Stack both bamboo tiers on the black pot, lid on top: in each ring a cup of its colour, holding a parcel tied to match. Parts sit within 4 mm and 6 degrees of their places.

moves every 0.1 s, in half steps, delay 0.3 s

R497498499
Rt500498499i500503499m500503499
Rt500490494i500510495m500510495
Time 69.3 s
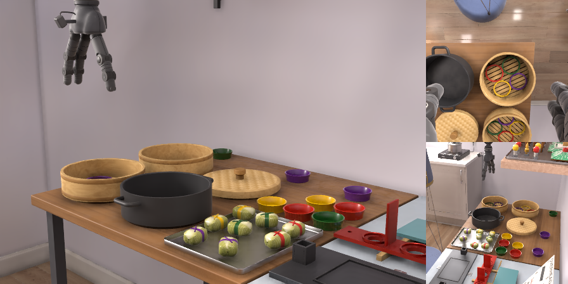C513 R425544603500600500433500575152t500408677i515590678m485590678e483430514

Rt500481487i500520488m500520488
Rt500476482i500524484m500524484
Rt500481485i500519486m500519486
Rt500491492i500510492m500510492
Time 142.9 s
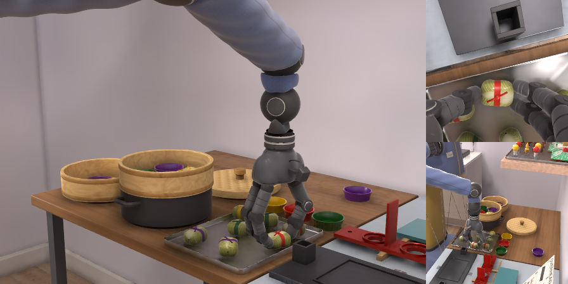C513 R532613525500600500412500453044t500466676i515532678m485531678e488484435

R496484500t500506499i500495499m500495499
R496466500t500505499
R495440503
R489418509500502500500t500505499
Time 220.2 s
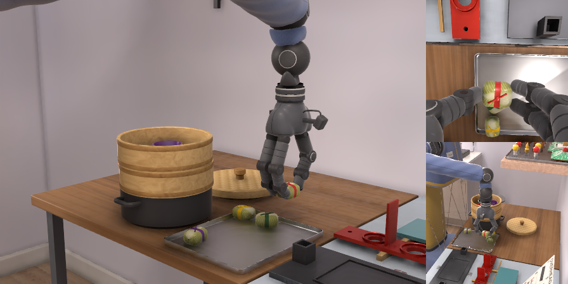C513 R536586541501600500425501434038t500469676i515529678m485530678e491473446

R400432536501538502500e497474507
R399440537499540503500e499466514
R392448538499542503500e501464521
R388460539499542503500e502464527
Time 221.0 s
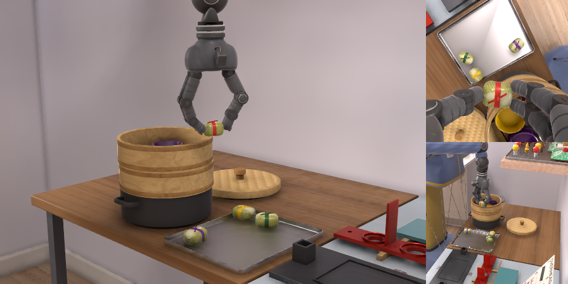C513 R491560557502600499400502491038t500469676i515529678m485530678e490456452

R443520513502522503500
R464512510502514503500
R481504504t500505499i500496499m500496499
hold
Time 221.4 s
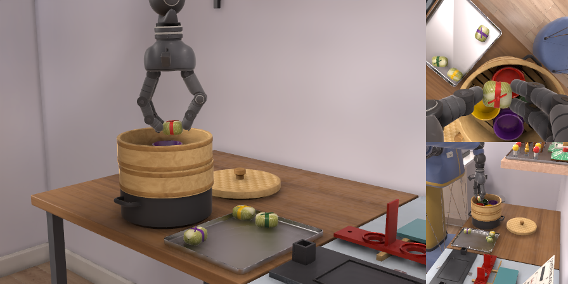C513 R474563561502600499401502513038t500469676i515529678m485530678e491450460

hold
hold
R497512499
R499528498499500503500
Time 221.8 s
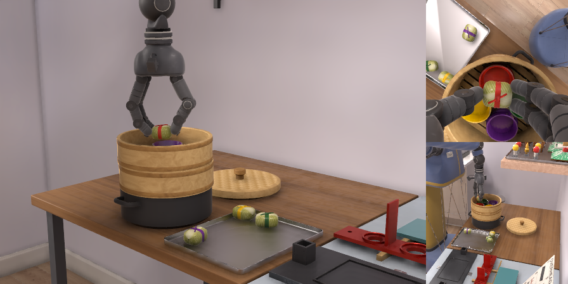C513 R471565562501600500402501518037t500470676i515529678m485530678e491450461

R499536498
R500538500
R497528499e504514500
R497518499t500504499
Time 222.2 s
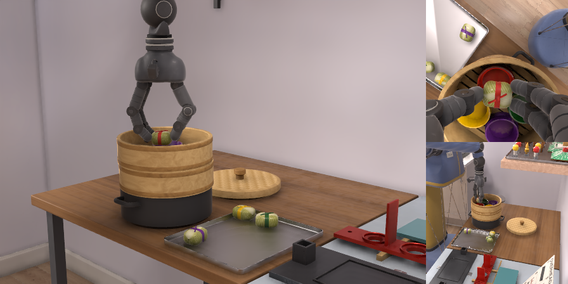C513 R471570562499600500402499518037t500470676i515529678m485530678e493454461

Rt500501500i500499500m500499500
Rt500499500i500501500m500501500
Rt500498500i500502500m500502500
Rt500497500i500504500m500504500
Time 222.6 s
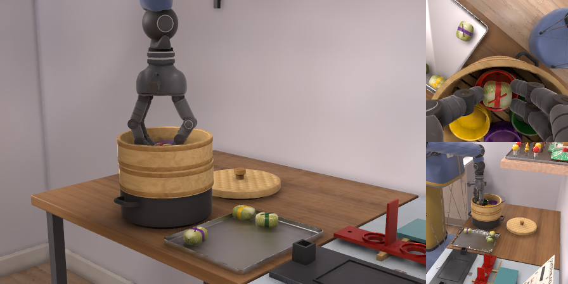C513 R471576562499600499402499518037t500470676i515529678m485530678e493456462

Rt500496500i500506500m500505500
Rt500496500
Rt500496500
Ri500502500
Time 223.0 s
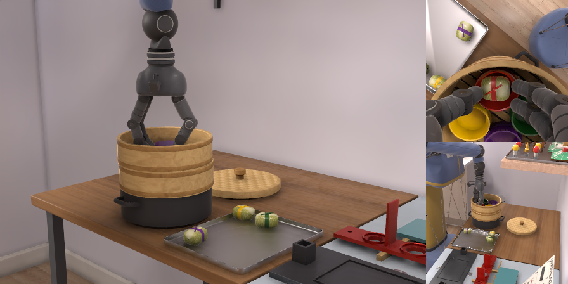C513 R471575562499600500402499518046t500465676i515534678m485534678e493456462

Rm500501500
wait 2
R496496500501500497500
Rt500503500i500496500m500496500
R496496498501496497500t500504500i500495500
R495496496500494500500t500504500i500495500m500496500
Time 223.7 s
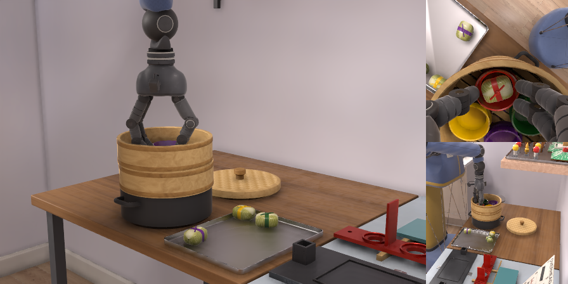C513 R471575562500600500402500518051t500462676i515536678m485536678e493455462

R495496499500496500500t500504500i500495500m500496500
R496498500t500504500i500495500m500496500
Rt500504500i500495500m500496500
Rt500504500i500495500m500496500
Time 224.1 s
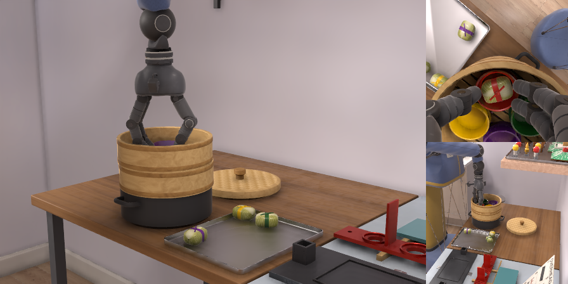C513 R471575561500600500401500515043t500466676i515531678m485532678e493456462

Rt500504500i500495500m500496500
Rt500504500i500495500m500496500
Rt500504500i500495500m500496500
Rt500499500i500499500m500496500
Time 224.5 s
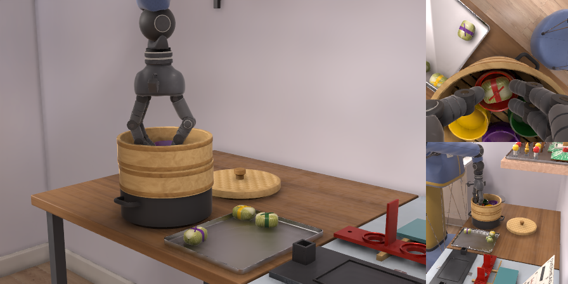C513 R471575561501600500401501515031t500472676i515525678m485527678e493456462

Ri500500499m500500501
Rt500503499i500497499m500499499
R498498501m500499499
R499498505
hold
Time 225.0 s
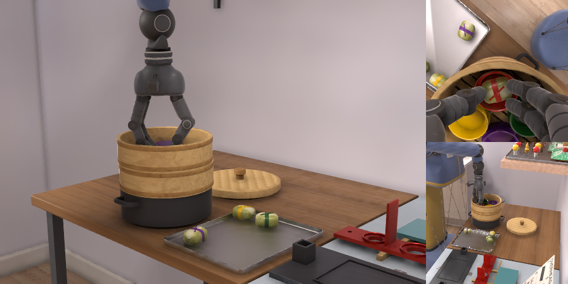C513 R471575561501600500401501515028t500473676i515523678m485524678e493456462

hold
hold
Rt500501500i500499500
Rt500499500i500501500m500501500
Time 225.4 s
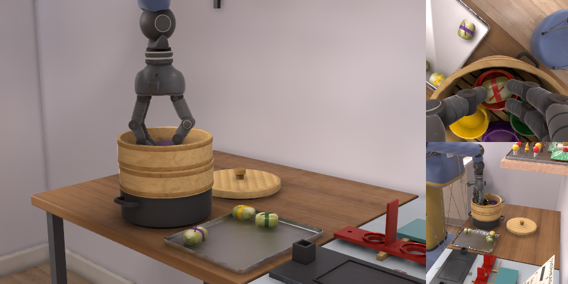C513 R471575562501600500401501515027t500474676i515523678m485524677e493455462

Rt500498500i500502500m500502500
Rt500497500i500503500m500503500
Rt500496500i500504500m500504500
Rt500494500i500508500m500506500
Ri500507500m500505500
Rm500504501
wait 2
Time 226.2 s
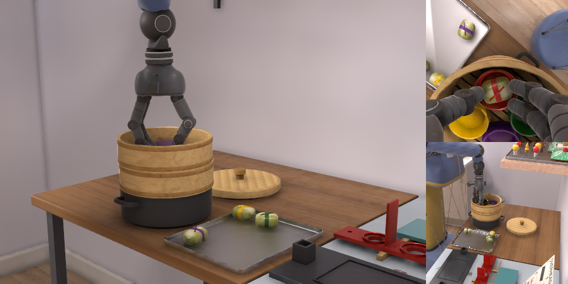C513 R471575562501600500401501515041t500467676i515530678m485530678e493455462

hold
hold
R497482502
R497464499
R499446494500494500500
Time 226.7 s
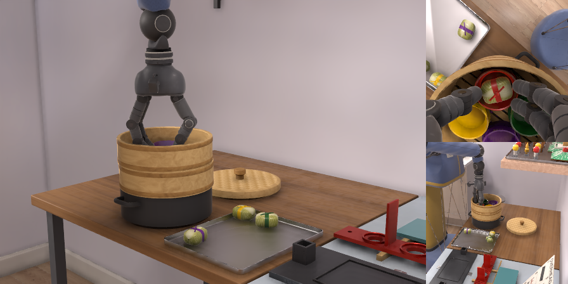C513 R471575562501600500401501515044t500466676i515532678m485532678e493455462

R501438483500486500500e479482461
R512450461500468500500e473494439
R521470437498450501500t500496501i500504500m500504500
R527500424498438501500t500495501i500505500m500505500
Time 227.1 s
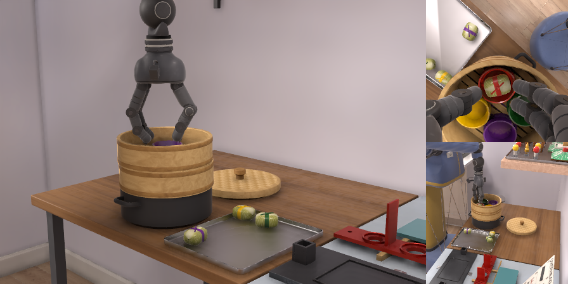C513 R472565560501600501400501510044t500466676i515532678m485532678e490452457

R531526423497434499500
R534558431497434499500t500498500e482560434
R535586445499436498500e486564445
R533606457499442498500e494560462
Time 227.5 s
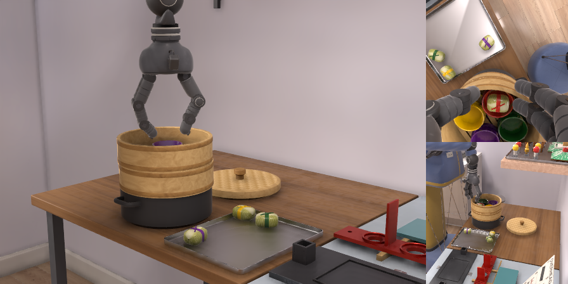C513 R479566543500600501408500460053t500462677i515537678m485537679e484459439

R531612466499448498500
R526604473499456498500
R520588479499466498500
R515564486501476497500
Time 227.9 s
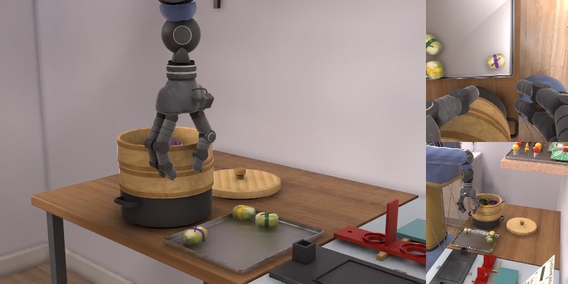C513 R486589533499600500434499425053t500461677i515537678m485537679e483472431

R509538492501484497500
R502516496
hold
hold
